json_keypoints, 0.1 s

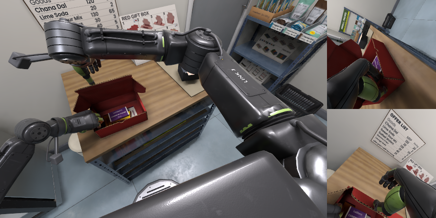R 527 100 1118, 13 2 -99, 99 10 13, 43, tips 15 20 123, 21 78 125, 4 78 125, -13 79 121, -27 81 109. L 459 166 909, 41 -3 -91, -10 99 -7, 4, tips 14 -34 124, 20 -52 126, 5 -53 124, -13 -53 121, -27 -49 109. Base. Head -20 54. Camera 91 -23 1433, 55 -20 -81, -34 -94 0
{"right": {"points": [511.4, 97.4, 1236.6, 496.2, 96.5, 1113.5, 558.1, 102.8, 1121.9], "thumb": [14.8, 20.5, 123.5], "index": [21.1, 78.5, 125.0], "middle": [3.8, 78.0, 125.5], "ring": [-12.5, 79.2, 121.4], "little": [-27.4, 80.8, 109.1]}, "left": {"points": [409.7, 169.0, 1018.1, 457.9, 177.6, 907.9, 460.2, 154.1, 909.6], "thumb": [14.4, -33.5, 123.8], "index": [20.1, -51.5, 125.6], "middle": [4.7, -52.9, 124.2], "ring": [-13.2, -53.3, 121.3], "little": [-27.5, -49.1, 109.0]}, "base": [0.0, 0.0, 0.000], "head": [-0.343, 0.942]}

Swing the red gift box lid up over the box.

{"right": {"points": [504.1, 97.1, 1219.0, 480.8, 95.2, 1096.3, 549.6, 102.3, 1102.8], "thumb": [15.8, 13.5, 124.4], "index": [21.1, 78.7, 125.0], "middle": [3.9, 77.9, 125.5], "ring": [-12.5, 79.1, 121.4], "little": [-27.3, 80.7, 109.1]}, "left": {"points": [410.6, 168.9, 1014.4, 458.7, 175.9, 904.2, 460.7, 156.1, 905.6], "thumb": [19.0, -65.7, 108.9], "index": [19.4, -31.7, 116.3], "middle": [4.8, -45.7, 120.0], "ring": [-12.2, -47.7, 118.7], "little": [-27.5, -49.0, 109.0]}, "base": [0.0, 0.1, 0.000]}
